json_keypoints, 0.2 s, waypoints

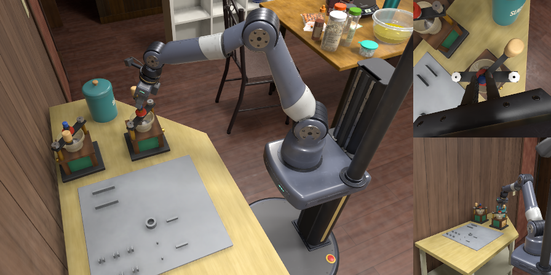R 579 -303 215, 35 -18 -92, -47 -88 0, 16. Base. Camera 645 656 977, -22 -67 -71, -95 33 -1
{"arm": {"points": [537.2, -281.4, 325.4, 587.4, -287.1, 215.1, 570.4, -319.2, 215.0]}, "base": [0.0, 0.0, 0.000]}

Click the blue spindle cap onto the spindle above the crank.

{"arm": {"points": [537.6, -281.6, 317.1, 582.8, -293.9, 206.2, 573.4, -311.6, 206.1]}}
